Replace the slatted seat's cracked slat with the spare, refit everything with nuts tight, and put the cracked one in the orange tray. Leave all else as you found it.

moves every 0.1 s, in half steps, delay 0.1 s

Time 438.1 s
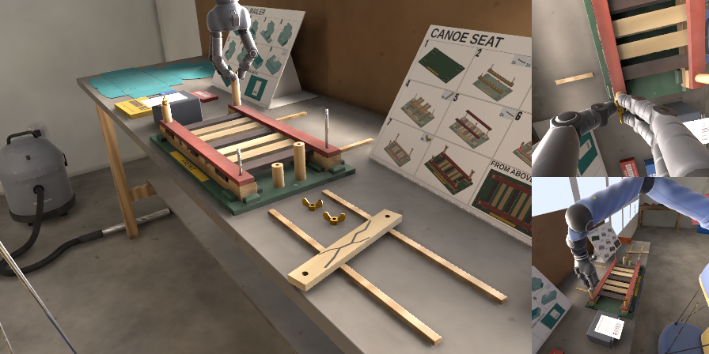C525 R473568560500600499400500496002t500483676i515503677m485513678e477456454

R499498502501606498500i500491496m500481491e519540502
R499500502500604500500
R499500502500604500500
R499498502501602498500e512534503
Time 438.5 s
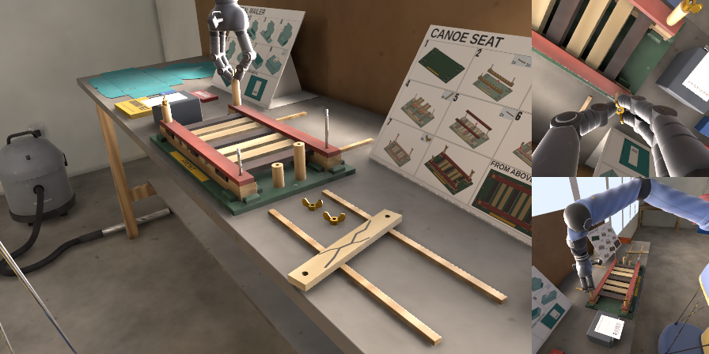C525 R473568560499600499424500565002t500483675i515504677m485513678e481464454

R499498502499602497500
R499498502499602497500
R499498502501600498500e510528502
R500498500501596498500e504510502
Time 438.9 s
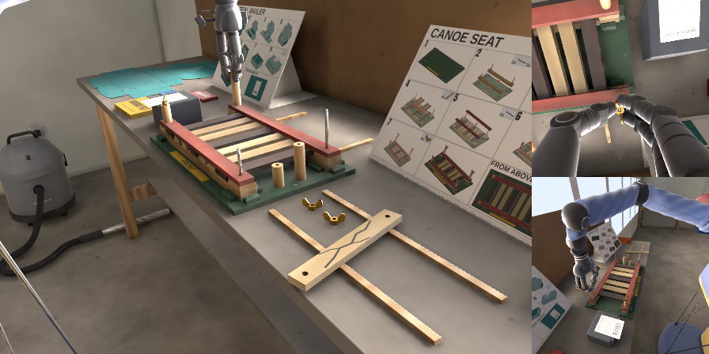C525 R473568560500600499487501599002t500483676i515503677m485513678e483470454

R500498500501576498500
R500498500501538498500
R500498500501512498500
hold
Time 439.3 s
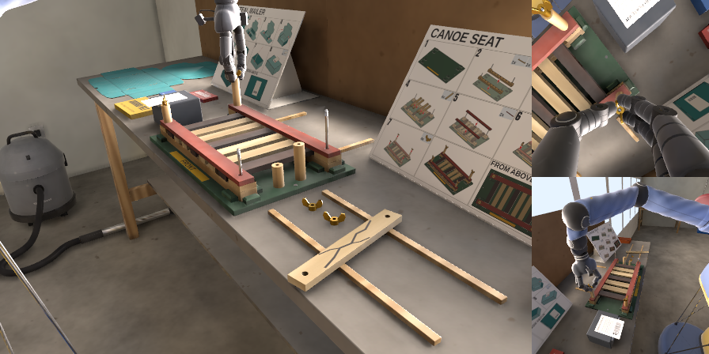C525 R473568560499600500521500598002t500483676i515503677m485513678e483471453

Rm500480490
Rt500509497i500495498m500489495e496494505
Rt500501500i500499500m500499500e491486507
Rt500499500i500501500m500501500e489480506
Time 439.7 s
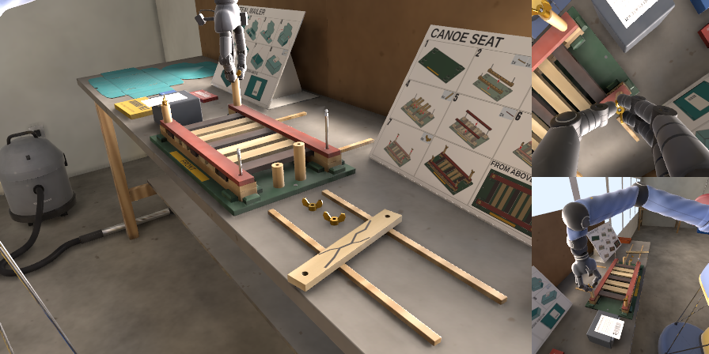C525 R473568560500600500522500598004t500482676i515504677m485514679e483469453

Rt500498500i500503500m500502500
Rt500497500i500504500m500503500e491484505
R499500502500498500500t500493500i500511500m500508499
R499498502500480500500t500482500i500520500m500516499e484470506
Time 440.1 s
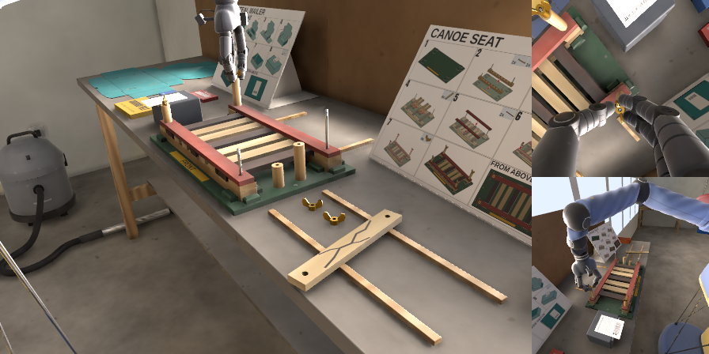C525 R473568560500600500522500598009t500479676i515506677m485517679e482467453

R497500501500446500500t500485500i500529500e475454507
R496496500500416500500t500493500i500519501
R496496500500402500500t500501500i500509501e480466507
R500496500502398501500t500502500i500501501
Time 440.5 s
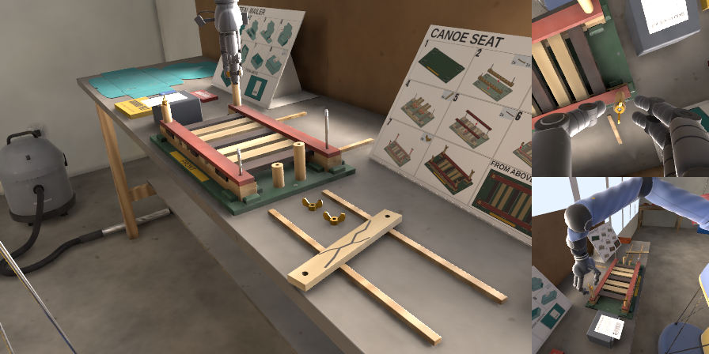C525 R473568560500600499479501598044t500465676i515532677m485531678e478459454

R498498499502398501500e478464506
R497498501500398500500
R496498500500404500500e483482508
R497498501500410500500
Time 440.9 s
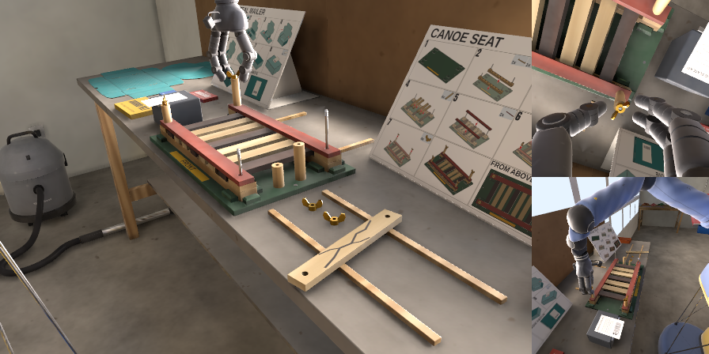C525 R473568560500600499415500552043t500466676i515532678m485532678e472450455

R498498499502408501500
R497496501502402501500
R497496501502398501500e471466511
R496498500500396500500
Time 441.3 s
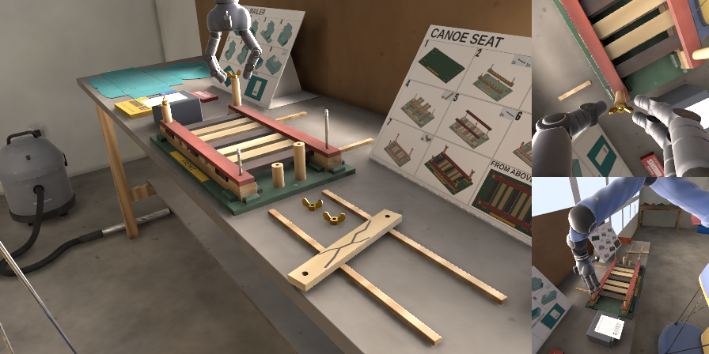C525 R473568560500600500400500494043t500466676i515532678m485532678e470446455

R497496501500396500500
R498498499500398500500
R498498499500430500500e476478509
hold
